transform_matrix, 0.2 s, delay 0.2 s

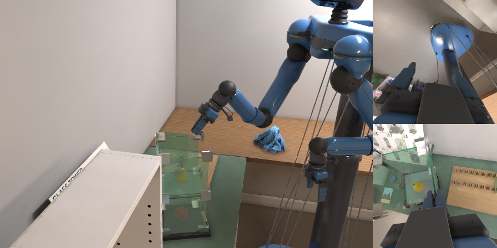R 621 44 405, 58 1 -81, 2 -100 0, 11. L 118 217 171, -12 0 -99, 0 -100 0, 94. Base. Camera 860 1452 1060, -13 -91 -40, -99 13 2
right matrix: 0.815 0.018 0.579 0.621 0.014 -1.000 0.012 0.044 0.580 -0.002 -0.815 0.405; gripper: 0.011
left matrix: 0.993 0.005 -0.117 0.118 0.005 -1.000 -0.002 0.217 -0.117 0.001 -0.993 0.171; gripper: 0.094
base: 0.000 0.000 0.000

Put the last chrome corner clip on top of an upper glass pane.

right matrix: 0.816 0.018 0.578 0.620 0.012 -1.000 0.014 0.045 0.578 -0.005 -0.816 0.406; gripper: 0.022
left matrix: 0.993 0.005 -0.118 0.118 0.005 -1.000 -0.002 0.216 -0.118 0.002 -0.993 0.171
